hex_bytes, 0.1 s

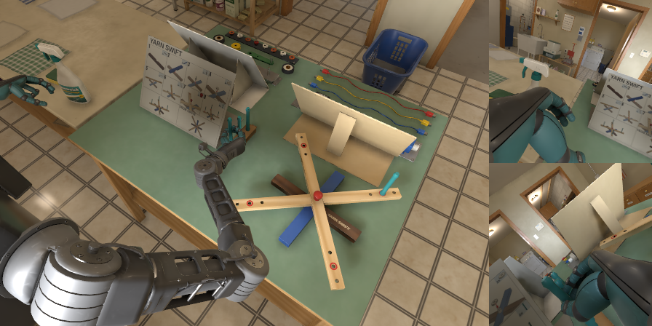R -50 821 716, -17 25 95, 98 0 18, 9, tips 15 35 124, 23 59 125, 7 58 125, -10 42 57. L -678 720 783, 77 64 1, 1 0 -100, 50, tips 15 -14 124, 24 -80 126, 7 -80 125, -10 -40 66. Base. Camera 1751, 0 82 57, 100 0 0

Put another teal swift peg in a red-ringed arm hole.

8918587C17F17FF803FFF8007F28088008008008008008007FF80E7F18008008008008008007A0800800800800800800800800800800800800800800800
